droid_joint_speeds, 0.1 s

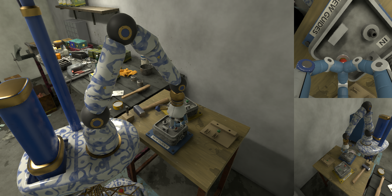R joints -1 20 0 126 0 33 -37, 424 4 90, 1 0 -100, 80 60 1, 0, tips 0 -6 132, 6 4 132, -6 3 132. Torso joints 543. Base. Camera 111 -560 708, 23 79 -56, 95 -31 -5

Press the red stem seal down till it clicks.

[0.07, 0.28, 0.00, -0.60, 0.00, 0.33, -0.07, 1.00, 0.000, 0.000, 0.000, 0.000, 0.000, 0.000, 0.000, 0.000, 0.000, 0.003, 0.000, 0.000, 0.00]
